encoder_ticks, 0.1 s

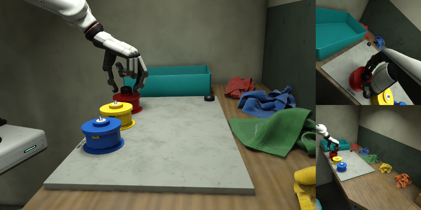R joints -41 -9 124 -26 35 16, 450 323 900, 0 -1 -100, 89 46 -1, 50, tips 21 30 176, 34 102 178, 9 102 178, -14 57 94, -31 55 84. Torso joints 355. Base. Camera 898 -397 1095, -40 87 -30, 92 40 -5
1583,1948,3458,1758,2446,2230,50,21,30,176,34,102,178,9,102,178,-14,57,94,-31,55,84,355,0,0,2048

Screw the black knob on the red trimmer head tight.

1622,1945,3461,1939,2413,1976,50,21,31,176,34,101,178,9,102,178,-14,57,94,-30,56,84,355,0,0,2048
